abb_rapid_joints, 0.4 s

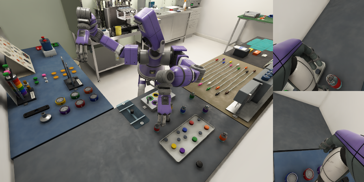R joints 54 119 23 90 -63 90 -169, 402 -418 307, 0 0 -100, 100 0 0, 96, tips 15 -12 123, 21 106 124, 4 106 125, -13 107 122. L joints 136 13 -78 69 62 -86 57, 680 5 98, 0 0 -100, -100 -5 0, 45, tips 15 -17 124, 23 -77 125, 6 -78 125, -10 -40 66. Torso joints 250. Base. Camera 1146 -97 672, -77 -3 -64, -5 100 1
T_ROB_R: MoveAbsJ [54.1,118.7,22.6,90.1,-63.2,90.1,-169.3], vmax, fine, tool0;
T_ROB_R: g_MoveTo 96.0;
T_ROB_R: Set_thumb [14.9,-12.0,123.1];
T_ROB_R: Set_index [21.1,105.6,124.2];
T_ROB_R: Set_middle [3.9,106.3,125.3];
T_ROB_R: Set_ring [-12.6,106.7,121.6];
T_ROB_L: MoveAbsJ [135.9,12.9,-77.9,69.4,61.7,-86.2,57.1], vmax, fine, tool0;
T_ROB_L: g_MoveTo 45.5;
T_ROB_L: Set_thumb [15.3,-17.1,124.0];
T_ROB_L: Set_index [23.3,-77.1,125.1];
T_ROB_L: Set_middle [5.8,-78.1,124.8];
T_ROB_L: Set_ring [-10.1,-40.3,65.5];
Set_torso [249.5];
Set_base [0.0,0.0,0.0];

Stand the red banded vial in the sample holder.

T_ROB_L: MoveAbsJ [134.7,12.4,-78.5,69.6,60.6,-85.7,58.2], vmax, fine, tool0;
T_ROB_L: g_MoveTo 41.7;
T_ROB_L: Set_thumb [15.2,-21.2,123.7];
T_ROB_L: Set_index [23.4,-75.7,125.2];
T_ROB_L: Set_middle [6.0,-76.4,124.7];
T_ROB_L: Set_ring [-10.1,-40.8,65.6];
Set_base [0.1,0.0,0.0];
